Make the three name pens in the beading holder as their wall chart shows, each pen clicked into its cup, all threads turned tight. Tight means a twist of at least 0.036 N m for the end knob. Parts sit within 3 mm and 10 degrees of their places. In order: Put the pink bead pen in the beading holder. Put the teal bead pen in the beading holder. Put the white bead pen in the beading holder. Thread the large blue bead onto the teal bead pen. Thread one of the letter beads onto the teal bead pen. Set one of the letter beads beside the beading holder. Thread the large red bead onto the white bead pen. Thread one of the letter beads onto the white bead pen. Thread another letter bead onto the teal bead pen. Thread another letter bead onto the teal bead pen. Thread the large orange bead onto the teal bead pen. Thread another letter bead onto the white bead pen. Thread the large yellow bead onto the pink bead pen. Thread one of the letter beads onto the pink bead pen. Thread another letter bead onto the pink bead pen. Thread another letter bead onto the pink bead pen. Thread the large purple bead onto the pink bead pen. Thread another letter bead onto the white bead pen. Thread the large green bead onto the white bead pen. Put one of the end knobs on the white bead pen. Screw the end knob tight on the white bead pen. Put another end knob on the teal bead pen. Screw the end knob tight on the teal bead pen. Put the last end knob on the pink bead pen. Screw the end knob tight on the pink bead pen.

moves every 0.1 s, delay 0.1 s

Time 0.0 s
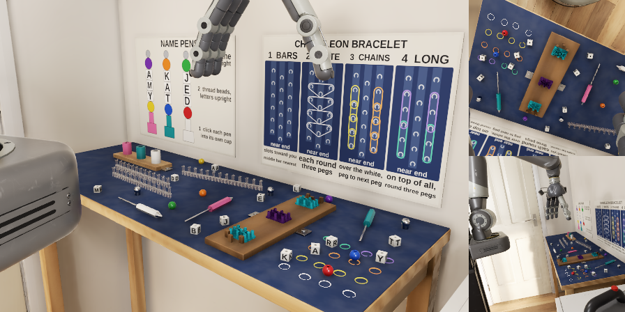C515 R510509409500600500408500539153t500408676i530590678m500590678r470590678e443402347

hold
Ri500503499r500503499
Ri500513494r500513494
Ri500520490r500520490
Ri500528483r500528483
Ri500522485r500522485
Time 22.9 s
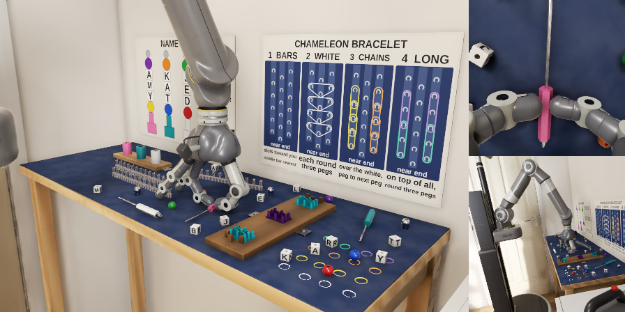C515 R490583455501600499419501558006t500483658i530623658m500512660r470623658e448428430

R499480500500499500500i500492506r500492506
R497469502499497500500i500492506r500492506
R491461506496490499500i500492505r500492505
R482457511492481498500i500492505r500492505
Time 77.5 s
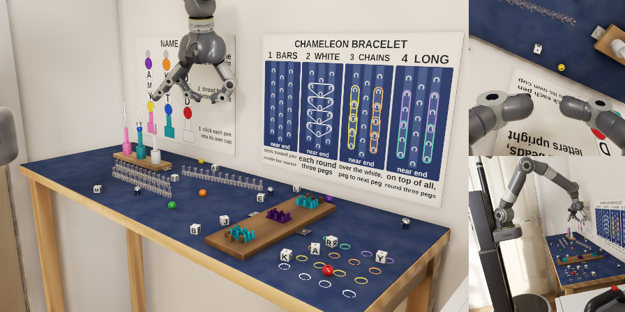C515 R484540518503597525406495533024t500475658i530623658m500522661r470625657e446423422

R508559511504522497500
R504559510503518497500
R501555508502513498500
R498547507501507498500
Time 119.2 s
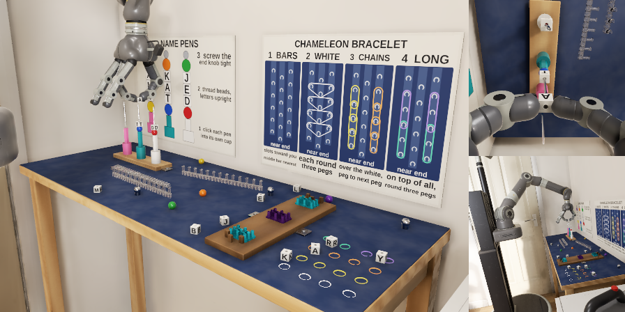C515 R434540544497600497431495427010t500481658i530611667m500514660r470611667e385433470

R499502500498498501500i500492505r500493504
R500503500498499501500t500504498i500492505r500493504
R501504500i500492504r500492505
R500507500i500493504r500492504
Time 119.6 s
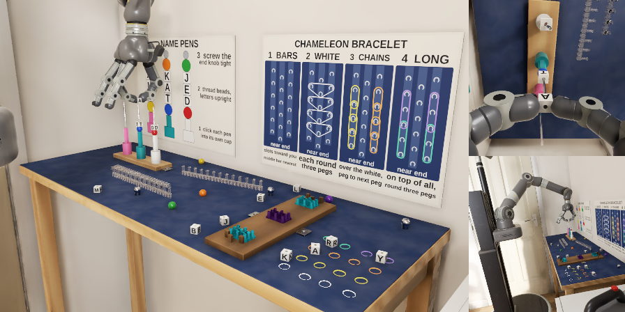C515 R434541544496600495433493426010t500481658i530604672m500514660r470605671e386434471

R499512500
R500520500i500496502r500496502
R500524500r500497501
R500521500
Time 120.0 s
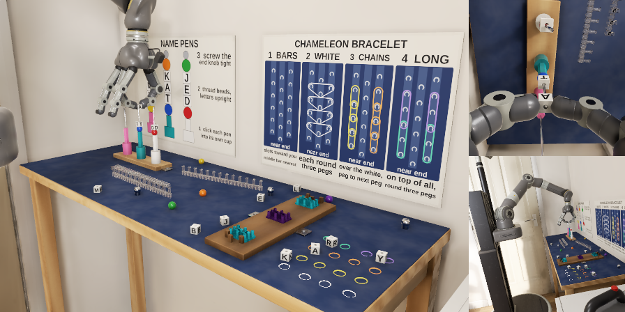C515 R434547544496600494433493426010t500481658i530597675m500514660r470597675e386437473

R500514500
R500507500
R500502500
hold
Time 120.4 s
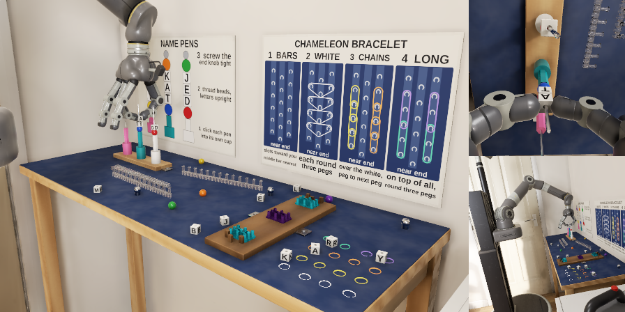C515 R434554544496600494433493426010t500481658i530595676m500514660r470595676e386440475

hold
R500501500t500502499m500497498
Rt500500499m500499500
Rt500498500m500501500
R500499500t500497500m500503500
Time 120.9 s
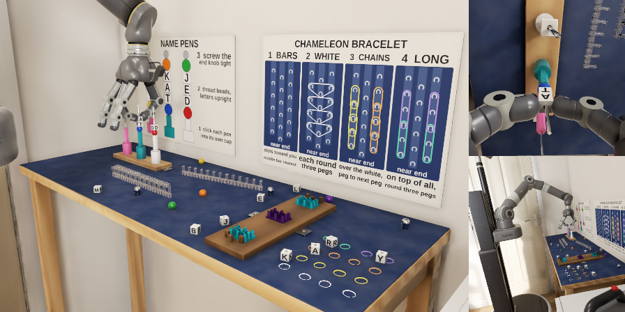C515 R433554544496600495433493426011t500481658i530595676m500515660r470595676e386440476

R501493499t500496500m500504500
R502484498t500493500i500508496m500509500r500508496
R504471495t500496500i500517491m500507500r500519490
R507459492i500519489r500520488
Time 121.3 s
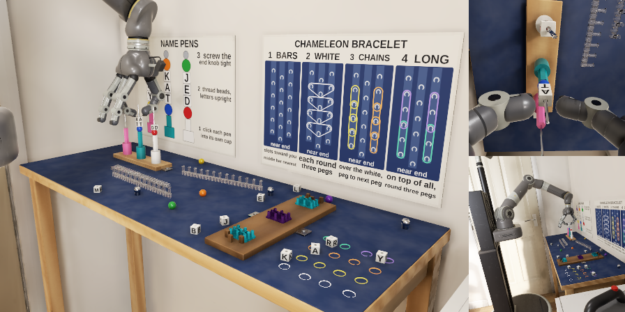C515 R434549543496600495433493426022t500476658i530599674m500521660r470599674e386438474

R509451485i500516489r500518488
R509450478i500512491r500512490
R507458471i500510492r500509493
R505469468
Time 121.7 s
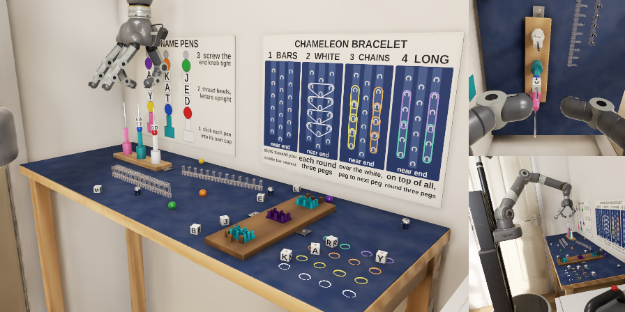C515 R438528536496600495433494426026t500474658i530620661m500524660r470620660e386428465

R504483472i500503497r500503498
R503493480
R502498490
Ri500501499
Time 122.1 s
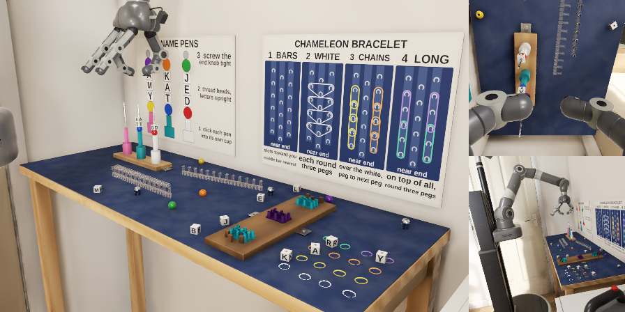C515 R440521525496600495433494426026t500474658i530624658m500524660r470625657e386419455

hold
hold
R496504493503504500500
R490509486507510500500
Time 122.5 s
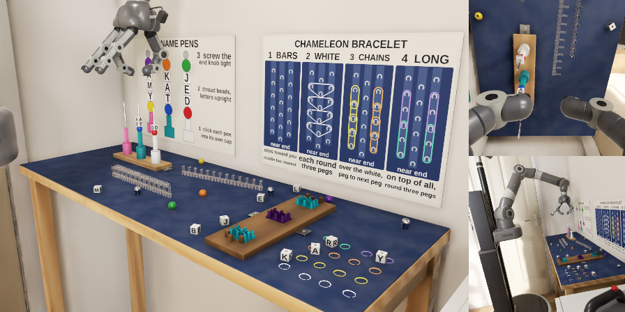C515 R439521525496600495432494427026t500474658i530624657m500524660r470625657e386419454

R484515478512516500500
R481521473516520499500
R479524471516521498500
R480524472515521497500
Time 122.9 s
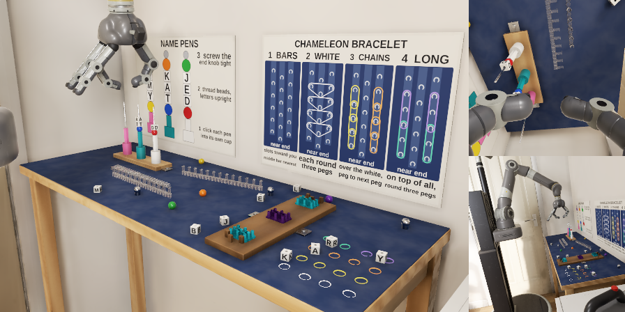C515 R432529515498599516415507447026t500474658i530624657m500524660r470625657e383411440

R481525476514521497500
R485522480512518497500
R489517485509513496500
R494510492505508497500
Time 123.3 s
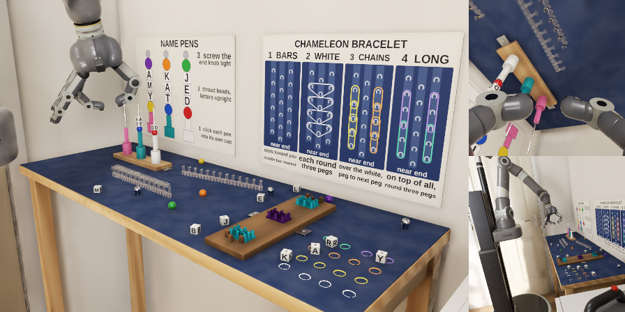C515 R425540505509593534405518476026t500474658i530624657m500524660r470625657e383404423

R498504497
hold
hold
hold
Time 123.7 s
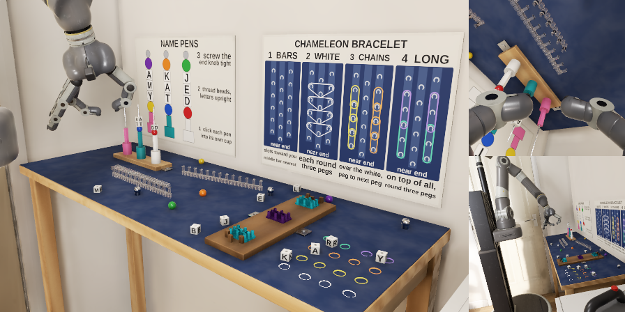C515 R424541504513592537404521481026t500474658i530624657m500524660r470625657e383404421

hold
R502500500500501501500
R504499500501502501500
R506499500501503501500
R507499500501504501500
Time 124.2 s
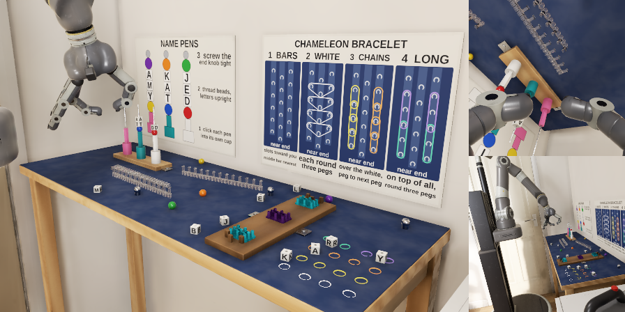C515 R425541504512592537404520483026t500474658i530624657m500524660r470625657e383404421

R509499500502506501500
R512498499503507501500
R515497498503508501500
R516497497503509502500
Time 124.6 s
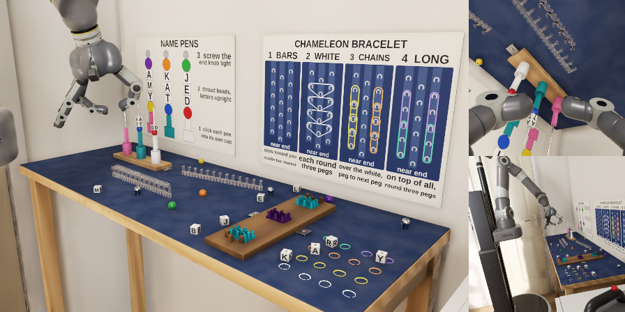C515 R429541504514591538402519492026t500474658i530624657m500524660r470625657e385404421

R518498497504511502500
R521498496504512502500
R523497495504513502500
R525496494505514502500
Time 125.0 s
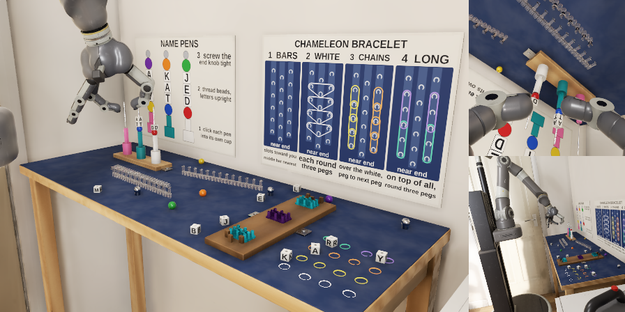C515 R437540503518590541402515509026t500474658i530624657m500524660r470625657e387404421

R527496492505515502500
R529496489505516502500e510499496
R531495488505517502500e511498495
R534495485506519502500e509499496
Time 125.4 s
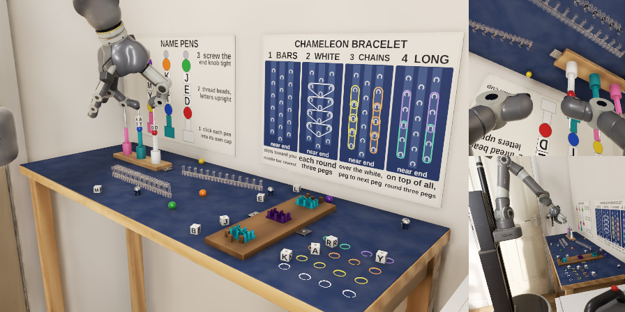C515 R449538499524587543406510532026t500474658i530624657m500524660r470625657e390403420

R536495483507522502500e507500497
R539495479507526502500e507500497
R542495474509530503500e508500498
R545495469510535504500e508500498
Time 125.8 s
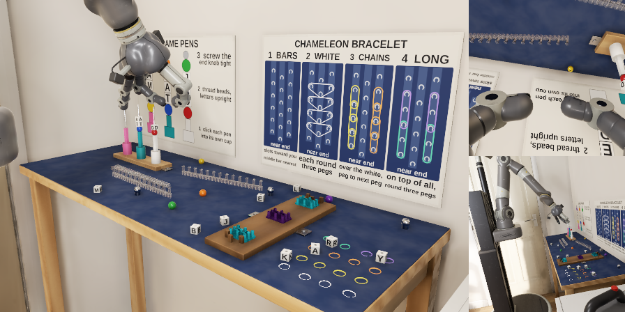C515 R466535492535584541422502563026t500474658i530624657m500524660r470625657e394403418

R548496461512541505500
R549496454513545505500
R541498451512542504500e508501499
R533499450511541504500e509500495
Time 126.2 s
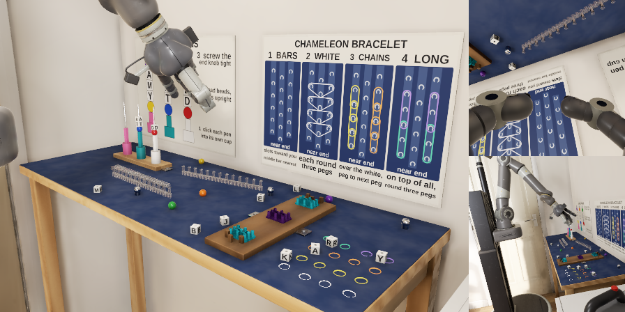C515 R486534476550581531469483594026t500474658i530624657m500524660r470625657e397403418

R531501441512544505500e510500496
R526503438512545505500e509500497
R518504441511542504500e508501497
R510506444510541504500
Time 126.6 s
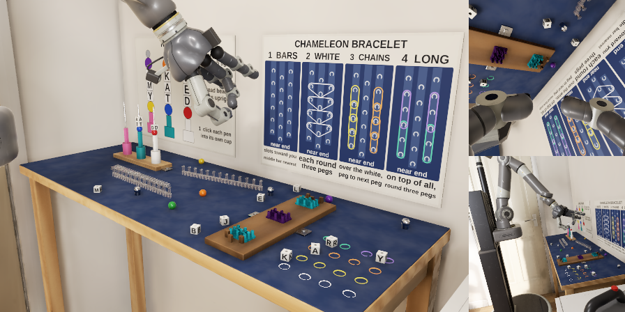C515 R500534452557581511532466589026t500474658i530624657m500524660r470625657e402403417

R504507445510541504500
R499507447511540504500
R494508450511539505500
R489509454510538505500
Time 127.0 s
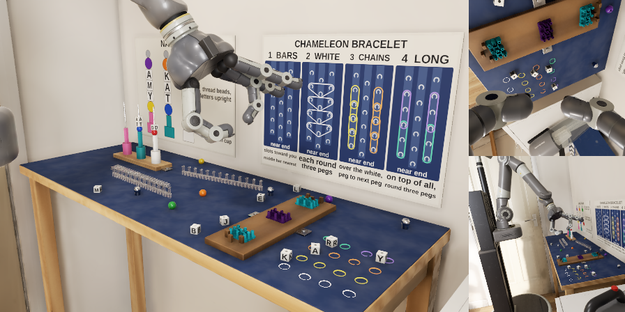C515 R503537427551585490578458546026t500474658i530624657m500524660r470625657e405404415

R486510460509537504500
R484509466509536504500
R482509470510535505500
R482509475510533505500
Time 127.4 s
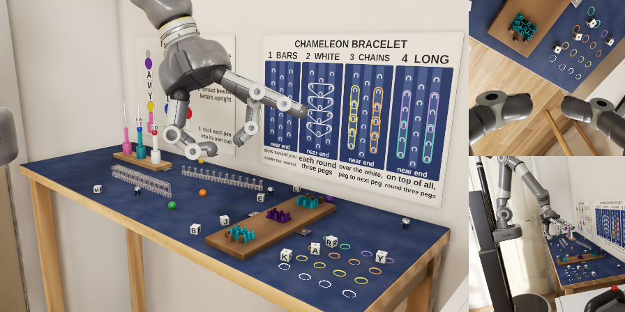C515 R497541408536591479591461488026t500474658i530624657m500524660r470625657e408404414

R482508480509532504500e507500493
R482507485509530504500
R483506488509528504500
R485506492509526504500
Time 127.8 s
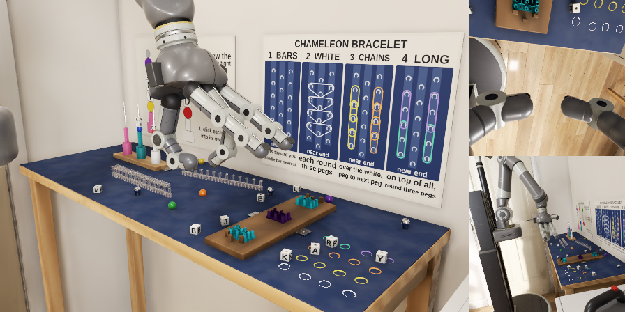C515 R488545399519596480575472440026t500474658i530624657m500524660r470625657e411404411

R487505495508524503500
R488504496508522503500
R489503498507520503500
R492502499506518502500
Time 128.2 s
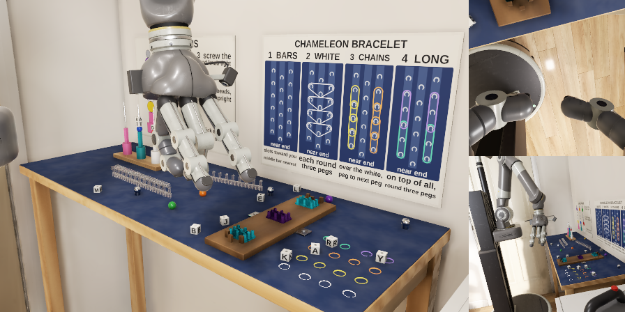C515 R482548396507599487547485413026t500474658i530624657m500524660r470625657e413404410

R494501501506516502500
R495501501506514502500
R496501500505511502500
R497500501503509501500
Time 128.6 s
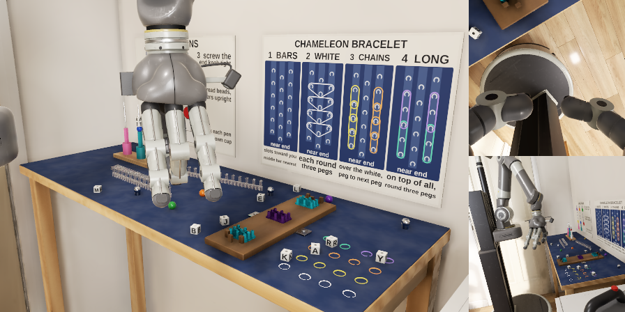C515 R479548396502600496524495403026t500474658i530624657m500524660r470625657e414404409

R498500501502507501500
R499500501502504501500
hold
hold
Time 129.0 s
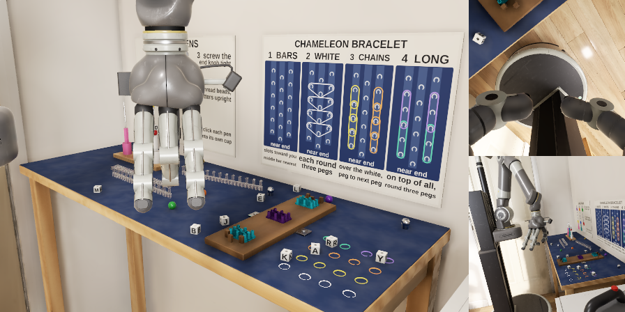C515 R478549397500600500513500401026t500474658i530624657m500524660r470625657e414405408

hold
R505502501500503500500t500501500m500499499
R513505501500506500500
R525512503499510500500m500499500e527511512
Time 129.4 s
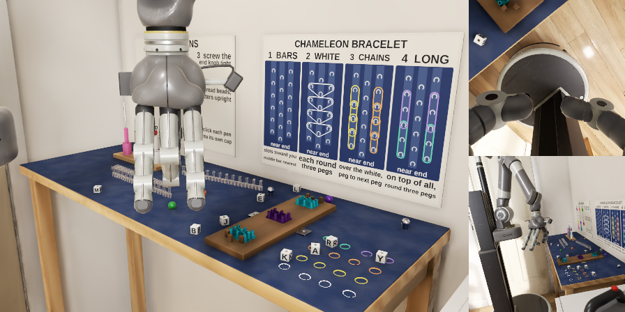C515 R478549397500600500511500401026t500475658i530624657m500524660r470625657e415405409

R535519505499514500500
R544527506499517500500
R548532506498519499500
R549535506498520499500
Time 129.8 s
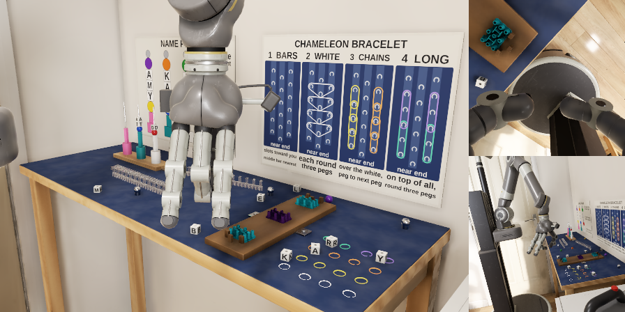C515 R493557399499600498491498400024t500475658i530624657m500523660r470625657e432413417

R548535506499520499500
R543533505499518499500
R535529504499515499500
R523520503499511499500
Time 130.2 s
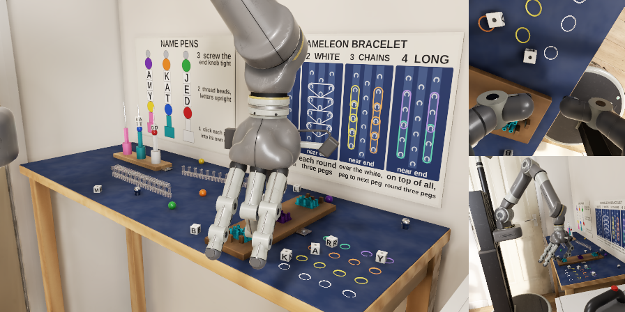C515 R514572402497600496462495408024t500475658i530624657m500523660r470625657e453431428

R513512501499506498500
R505505501
R502501501500501499500
hold
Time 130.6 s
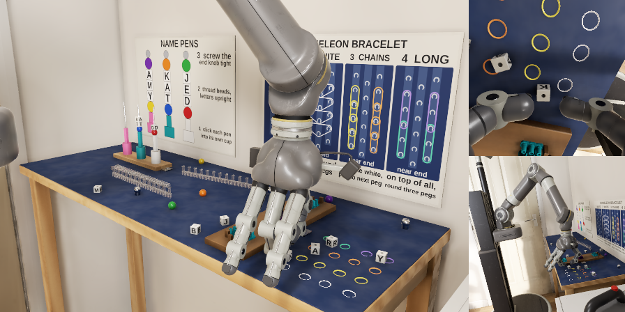C515 R520579403497600495452495412024t500475658i530624657m500523660r470625657e458438431

hold
R500506499500499500500t500503500m500496500
R500512499t500504500m500495500
R501511499t500504500m500495500
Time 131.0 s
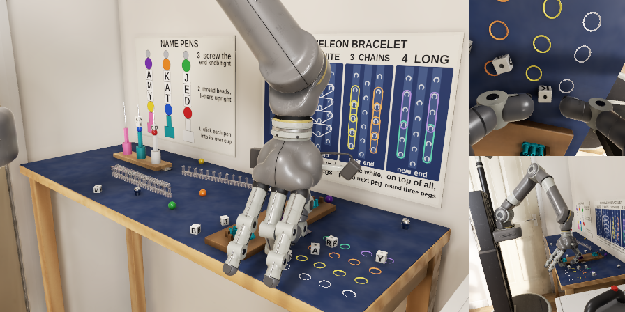C515 R521580403498600495452495413023t500476658i530624657m500522660r470625657e459439431

R500506500t500504500m500495500
Rt500503500m500495500
Rt500503500m500495500
Rt500501500m500498500
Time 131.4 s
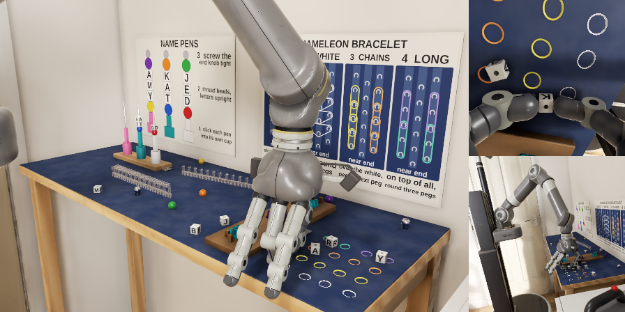C515 R521583402497600495452495412013t500480658i530624657m500516660r470625657e461441431

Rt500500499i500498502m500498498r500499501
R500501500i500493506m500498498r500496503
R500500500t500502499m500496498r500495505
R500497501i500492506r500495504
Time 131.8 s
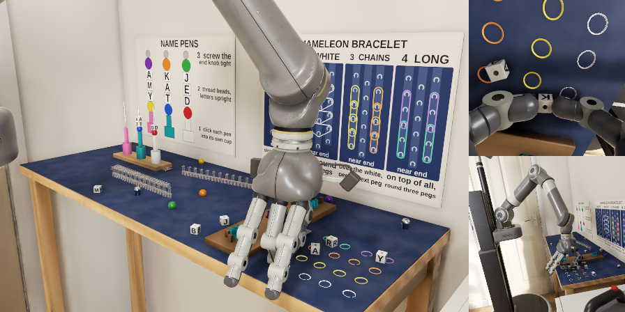C515 R521583402498600495452495412011t500480658i530621660m500514660r470622660e461441431

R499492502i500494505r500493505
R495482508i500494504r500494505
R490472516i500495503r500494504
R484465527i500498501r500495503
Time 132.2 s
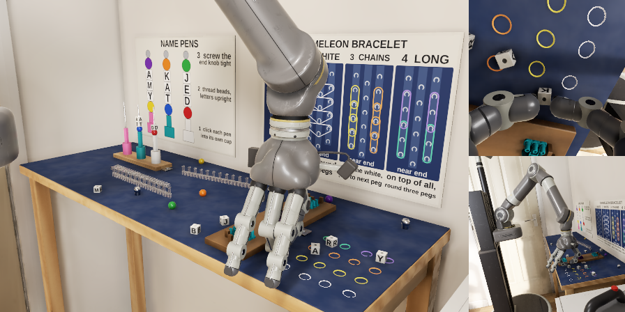C515 R519578405498600495452495412008t500481657i530613666m500512659r470615665e458438431

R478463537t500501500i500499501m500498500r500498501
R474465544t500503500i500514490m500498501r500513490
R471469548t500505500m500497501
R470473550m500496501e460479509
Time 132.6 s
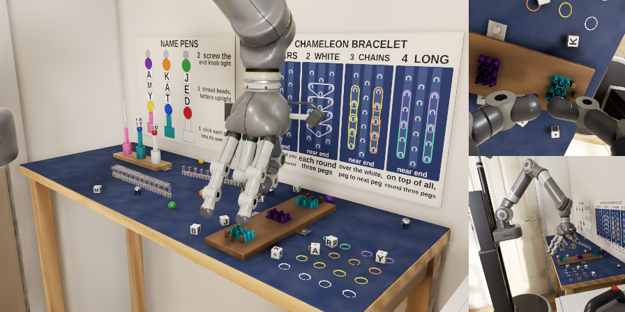C515 R509562422498600496452495412004t500483657i530619662m500510659r470618662e442426437

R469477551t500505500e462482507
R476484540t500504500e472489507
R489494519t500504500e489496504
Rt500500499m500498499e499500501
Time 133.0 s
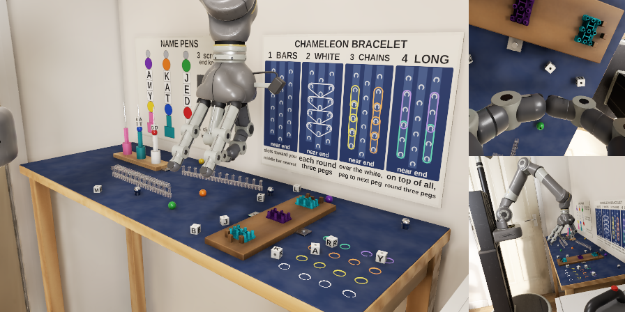C515 R497553440498600495452495412000t500488658i530623659m500508661r470624657e425419441

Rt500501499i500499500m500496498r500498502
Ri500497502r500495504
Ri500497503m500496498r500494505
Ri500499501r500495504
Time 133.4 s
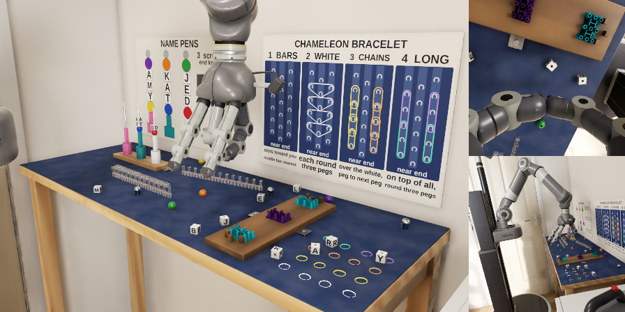C515 R497553440498600495452495412000t500487658i530617664m500507660r470621660e425419441

Ri500502498r500495504
R502501497t500499500m500500499r500497502
R504502492500502501500t500493500i500504496m500508499r500503498
R510507482501504503500t500489501i500510492m500514500r500508494
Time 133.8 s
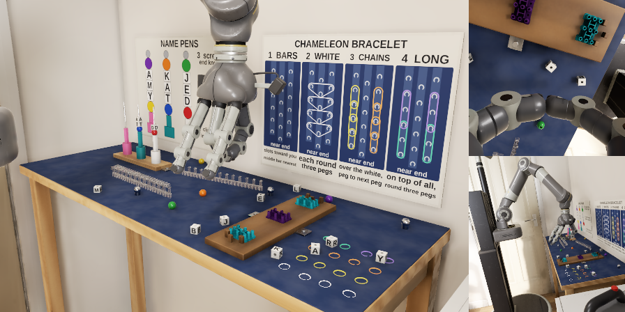C515 R498554439497600495452495413000t500487658i530615665m500508660r470616664e425419441

R516514472502505505500t500489500m500514500r500508494
R520522464502506506500t500493500
R523527459503508506500
R523530457503508506500
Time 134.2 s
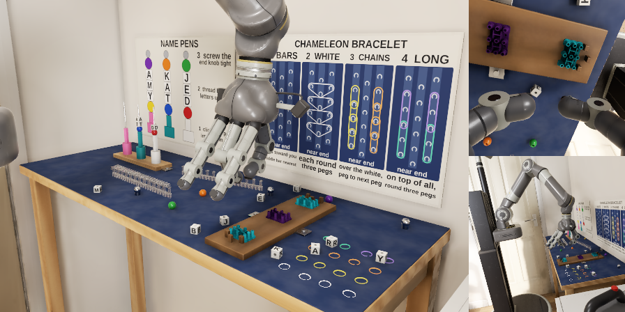C515 R505561426489599498445492417022t500476658i530623659m500522660r470624658e437425440

R523530457503508506500
R520529463503507506500
R517526470503506504500
R511519480502504502500
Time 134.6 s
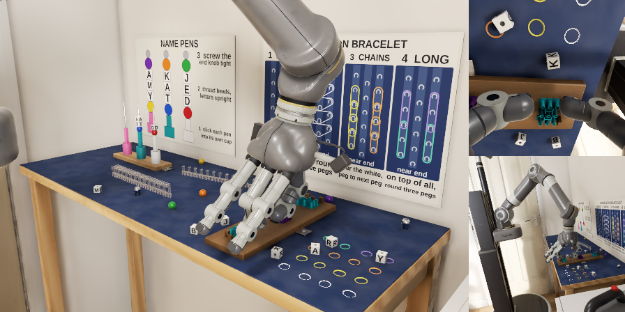C515 R515574409479598504437489423024t500475658i530624658m500523660r470624658e458439433

R506512488501503501500
R502506495
hold
hold
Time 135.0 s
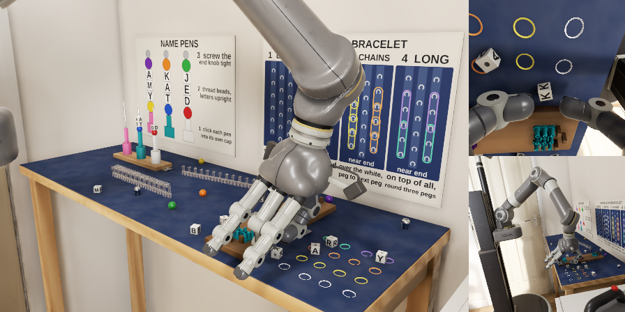C515 R517579405477597506434489426024t500475658i530624658m500523660r470624658e465446429

R500499500
hold
hold
R500499500499499499500
R500498500498498498500
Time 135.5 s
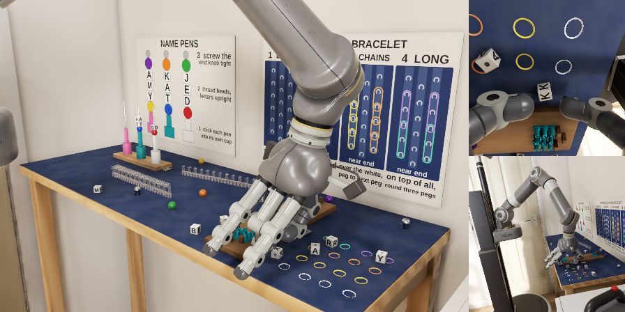C515 R517579405478597506434490426024t500475658i530624658m500523660r470624658e465446429

R499498500497497496500
R499499500496497496500
R499500500496497496500
R499502500497498497500
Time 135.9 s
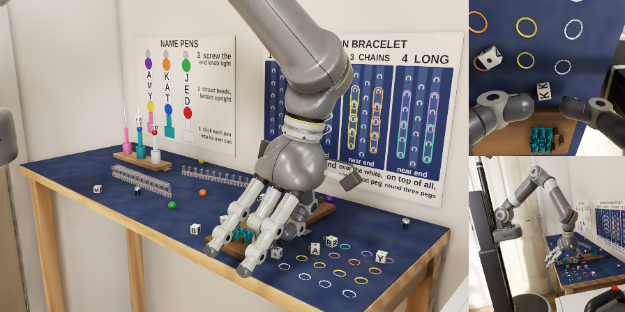C515 R517578405483599501437490423024t500475658i530624658m500523660r470624658e462443431

hold
hold
hold
R499507501t500506500i500501499m500496500
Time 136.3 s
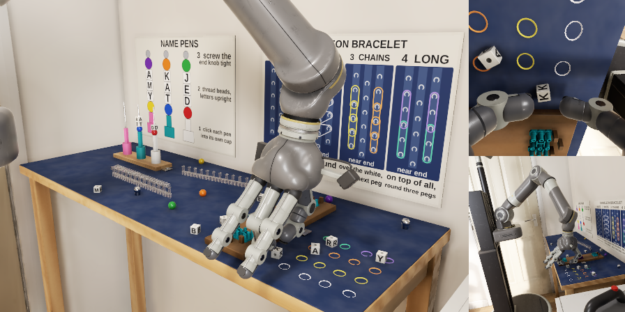C515 R517579404485599499437489423024t500475658i530624658m500523660r470624658e461443433

R499513501500501499500t500507500m500495500
R500512500m500495500
R500506500500500500500t500504500m500495500
R500502500m500495500
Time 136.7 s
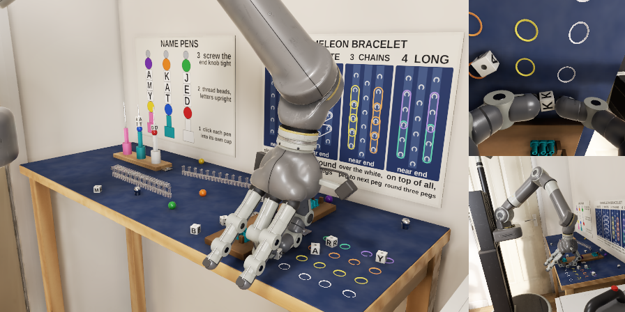C515 R517583405485599499437490423013t500481658i530623659m500518660r470624658e462445433

Rt500498500m500499500
Rt500500498i500500499m500497498r500499501
Ri500496503r500495504
Rt500503499i500495504m500496498r500493506
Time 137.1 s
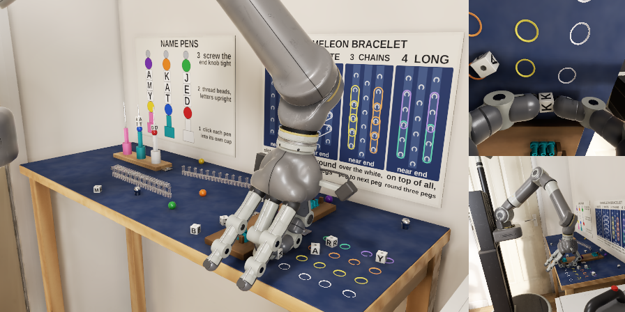C515 R517583405485599499437490423012t500481657i530621661m500516660r470623658e463445433

Ri500497503m500497499r500494505
Rt500502500i500499500r500494505
Rr500496503
R500497500t500502499i500499501
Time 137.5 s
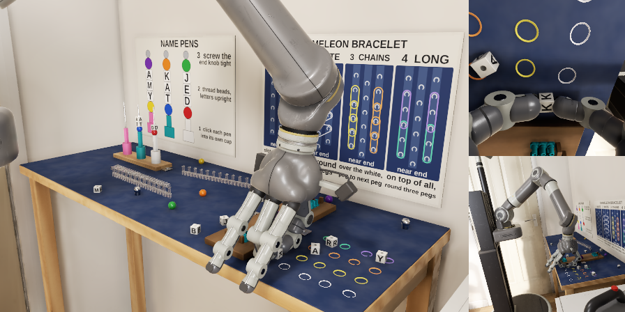C515 R517583405485599499437490423011t500482658i530614666m500516660r470616665e463445433

R502494500i500493504
R508487502
R516481506i500497502m500496499
R529479510i500497502
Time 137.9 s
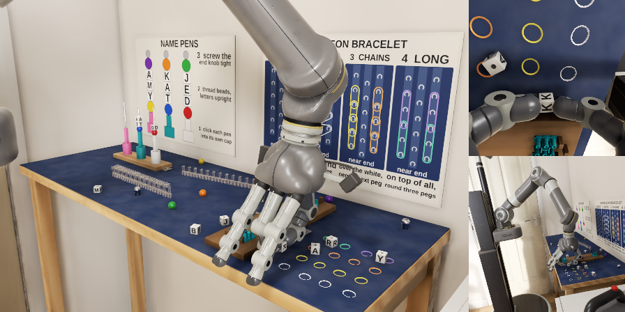C515 R520579405486599499437490423011t500482657i530607670m500516660r470611668e462444433

R541482512
R550492514
R552503515
R548513514
